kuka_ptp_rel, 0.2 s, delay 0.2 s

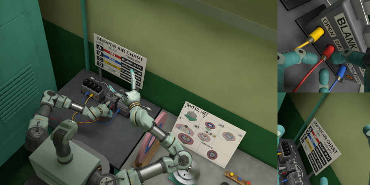R joints 98 41 -55 129 -140 64 -61, 484 -18 590, 66 75 -7, 75 -65 13, 142, tips 0 -82 147, 71 41 147, -71 41 147. L joints 68 38 -98 103 33 -74 -69, 626 178 56, 78 -2 -63, 63 -1 78, 26, tips 0 21 133, 18 -10 132, -18 -10 133. Torso joints 395. Base. Camera -321 -472 1637, 58 27 -77, 52 -85 9

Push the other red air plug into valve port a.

L: PTP_REL {A1 -2.11, A2 2.57, A3 2.42, A4 5.82, A5 5.44, A6 -12.85, A7 10.15}
L: GRIP(29.2)
L: SET_index({index_x -3.1, index_y 1.5, index_z -0.3})
